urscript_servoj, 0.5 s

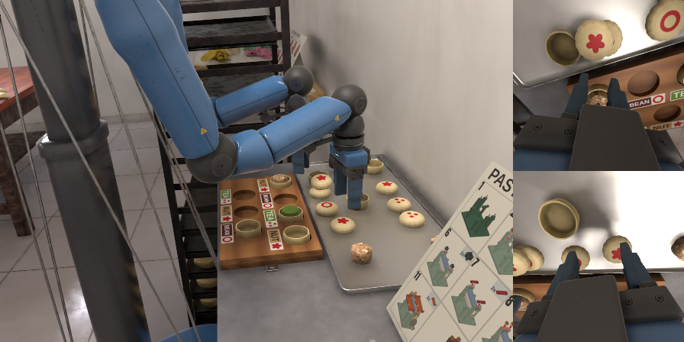R joints -24 12 93 0 -105 13, 472 -39 66, 0 0 -100, 19 -98 0, 62. L joints -16 -4 115 0 -111 -12, 391 125 80, 0 0 -100, -47 -88 0, 31. Torso joints 745. Base. Camera 242 -934 544, 3 91 -40, 100 -6 -7
servoj([-0.4207, 0.2144, 1.6189, 0.0018, -1.8336, 0.2349]) # right
rq_move(86) # right
servoj([-0.2853, -0.0642, 1.9990, -0.0011, -1.9322, -0.2045]) # left
rq_move(172) # left
set_torso([0.745])
set_base([0.000, 0.000, 0.0000])

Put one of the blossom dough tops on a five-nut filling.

servoj([-0.1635, 0.1021, 1.7517, 0.0009, -1.8555, -0.2032]) # right
rq_move(102) # right
servoj([-0.2890, 0.0698, 1.8180, -0.0006, -1.8847, -0.2006]) # left
rq_move(80) # left
set_base([0.000, 0.000, 0.0001])
